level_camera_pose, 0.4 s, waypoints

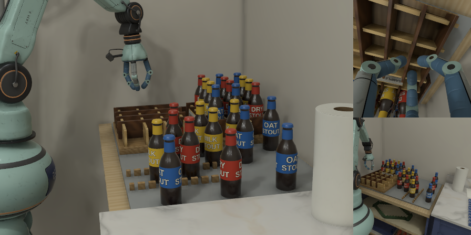R -144 327 1725, 8 100 -2, 7 1 100, 21, tips 0 -19 147, 16 9 146, -16 9 146. Base. Camera 511, -1 25 97, 100 3 0
R464582681508600498507501600021t500500500i500500500m500500500 B500500500

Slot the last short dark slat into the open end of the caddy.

R475581690506600496568499574021
